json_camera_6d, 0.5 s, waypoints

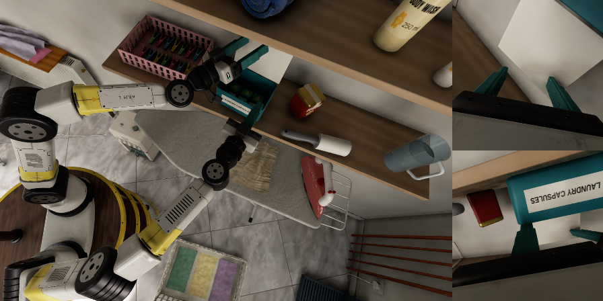R 104 -138 660, 50 -79 35, -86 -50 10, 0. L 80 -307 599, 80 -58 13, -53 -60 60, 80. Camera 645, 10 -36 -93
{"right": {"position": [0.104, -0.138, 0.660], "rotation": [-0.093, 0.354, 0.931, -0.860, -0.499, 0.104], "gripper": 0.000}, "left": {"position": [0.080, -0.307, 0.599], "rotation": [0.271, 0.549, 0.791, -0.531, -0.600, 0.598], "gripper": 0.080}}

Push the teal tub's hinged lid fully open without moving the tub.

{"right": {"position": [0.102, -0.137, 0.665], "rotation": [-0.099, 0.362, 0.927, -0.863, -0.495, 0.101], "gripper": 0.000}, "left": {"position": [0.084, -0.315, 0.600], "rotation": [0.267, 0.553, 0.789, -0.521, -0.606, 0.601], "gripper": 0.080}}
